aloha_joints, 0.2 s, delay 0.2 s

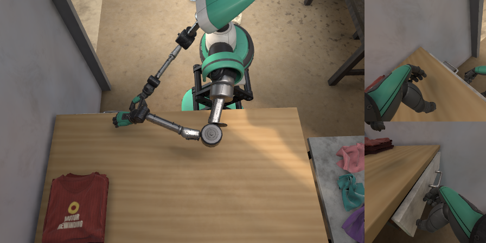R joints 37 2 -62 71 9 -34 77, 500 194 711, -2 64 -77, 100 4 0, 52, tips 15 14 125, 21 81 125, 4 80 125, -13 80 122, -28 82 110. L joints 46 76 -43 107 71 -50 20, 535 330 906, 4 -9 -99, -98 18 -6, 72, tips 15 -3 124, 21 -91 125, 4 -91 125, -12 -91 122, -28 -92 108. Torso joints 237. Base. Camera 263 896 2176, -2 -40 -92, -100 3 0
[0.806, 1.334, -0.749, 1.870, 1.232, -0.873, 0.353, 0.75, 0.015, -0.003, 0.124, 0.021, -0.091, 0.125, 0.004, -0.091, 0.125, -0.012, -0.091, 0.122, -0.028, -0.092, 0.108, 0.647, 0.034, -1.074, 1.233, 0.151, -0.597, 1.344, 0.54, 0.015, 0.014, 0.125, 0.021, 0.081, 0.125, 0.004, 0.080, 0.125, -0.013, 0.080, 0.122, -0.028, 0.082, 0.110, 0.237, 0.000, 0.000, 0.000]

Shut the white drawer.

[0.805, 1.336, -0.749, 1.869, 1.234, -0.871, 0.352, 0.76, 0.015, -0.004, 0.124, 0.021, -0.090, 0.125, 0.004, -0.090, 0.125, -0.012, -0.091, 0.122, -0.028, -0.093, 0.108, 0.658, -0.003, -1.078, 1.193, 0.147, -0.583, 1.340, 0.55, 0.015, 0.014, 0.125, 0.023, 0.083, 0.125, 0.004, 0.080, 0.125, -0.013, 0.080, 0.122, -0.028, 0.081, 0.110, 0.237, 0.000, 0.000, 0.000]
